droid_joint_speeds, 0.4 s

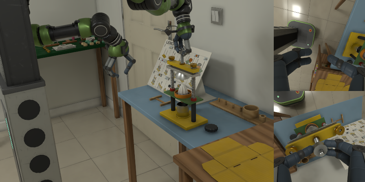R joints -36 48 38 -19 -106 -44, 600 138 324, 5 21 -98, 20 96 22, 22, tips 0 -20 129, 12 19 130, -12 19 130. L joints -27 -34 130 -24 -64 -141, 302 155 283, 0 0 -100, 99 13 0, 34, tips 0 27 130, 12 -25 131, -12 -25 131. Torso joints 837. Base. Camera -228 -1056 732, 41 83 -37, 88 -47 -7

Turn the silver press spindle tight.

[0.07, 0.03, -0.06, 0.97, -0.06, 2.14, 0.94, 0.000, 0.000, 0.000, 0.000, 0.000, 0.000, 0.000, 0.000, 0.000, 0.00, 0.00, 0.00, 0.00, 0.00, 0.00, 0.73, 0.000, 0.000, 0.000, 0.000, 0.000, 0.000, 0.000, 0.000, 0.000, 0.000, 0.000, 0.000, 0.000]
